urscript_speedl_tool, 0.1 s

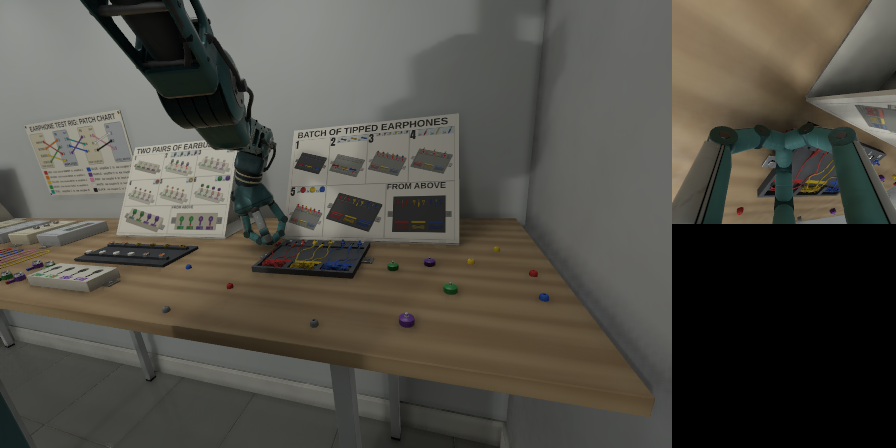R -177 245 675, 27 96 -9, 91 -29 -30, 0, tips 0 -6 136, 6 3 137, -6 3 136. Base. Camera 255, -3 30 95, 100 10 0

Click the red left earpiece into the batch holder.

speedl(in_tool([0.000, 0.000, 0.000, 0.00, 0.00, 0.00]), a=5)
rq_move(239)
set_thumb([0.000, 0.000, 0.000])
set_index([0.000, 0.000, 0.000])
set_middle([0.000, 0.000, 0.000])
set_base([0.000, 0.000, 0.00])
